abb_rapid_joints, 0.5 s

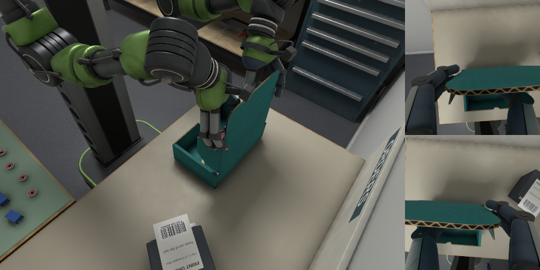R joints -11 16 101 38 -93 94, 610 -53 1014, 38 3 -93, 16 -99 3, 50, tips 0 -33 145, 12 32 146, -12 37 147. L joints -5 15 103 40 -97 90, 610 104 1014, 38 -3 -93, -15 -99 -3, 50, tips 0 33 145, 12 -32 147, -12 -37 147. Torso joints 709. Base. Camera 787 -359 1447, -39 48 -78, 76 65 2
T_ROB_R: MoveAbsJ [-11.3,16.3,101.0,37.6,-93.3,93.9], vmax, fine, tool0;
T_ROB_R: g_MoveTo 49.9;
T_ROB_R: Set_thumb [0.0,-32.7,145.4];
T_ROB_R: Set_index [11.5,31.9,146.2];
T_ROB_R: Set_middle [-11.5,36.7,147.3];
T_ROB_L: MoveAbsJ [-5.2,15.2,102.6,39.8,-96.8,90.3], vmax, fine, tool0;
T_ROB_L: g_MoveTo 50.1;
T_ROB_L: Set_thumb [0.0,33.0,145.3];
T_ROB_L: Set_index [11.5,-31.7,146.8];
T_ROB_L: Set_middle [-11.5,-36.6,147.2];
Set_torso [708.9];
Set_base [0.0,0.0,0.0];

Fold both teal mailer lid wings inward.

T_ROB_R: MoveAbsJ [-12.0,13.3,104.1,36.9,-90.4,92.6], vmax, fine, tool0;
T_ROB_R: g_MoveTo 45.9;
T_ROB_R: Set_thumb [0.0,-33.0,145.4];
T_ROB_R: Set_index [11.5,32.2,146.2];
T_ROB_R: Set_middle [-11.5,27.3,145.2];
T_ROB_L: MoveAbsJ [-5.7,12.1,105.8,39.3,-94.0,88.6], vmax, fine, tool0;
T_ROB_L: g_MoveTo 35.1;
T_ROB_L: Set_thumb [0.0,32.6,145.4];
T_ROB_L: Set_index [11.5,-31.3,146.5];
T_ROB_L: Set_middle [-11.5,-27.0,146.1];
